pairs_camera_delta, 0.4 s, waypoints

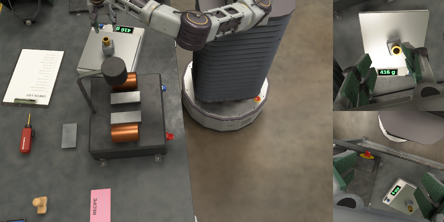R 62 -714 1343, 4 46 89, 8 88 -46, 112. L -251 -353 1344, 3 45 89, -100 9 -1, 60. Camera 2134, -4 -46 -89

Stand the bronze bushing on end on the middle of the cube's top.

done
